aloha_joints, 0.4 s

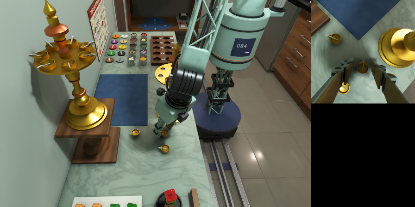R joints 33 62 92 -25 35 -48, 665 -509 44, -21 -15 -97, -60 80 1, 56. Torso joints 274. Camera 1197 -564 726, -71 2 -70, 3 100 1
[0.575, 1.074, 1.607, -0.440, 0.604, -0.838, 0.32, 0.274]

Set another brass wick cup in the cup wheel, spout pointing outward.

[0.578, 1.080, 1.609, -0.441, 0.592, -0.837, 0.09, 0.274]
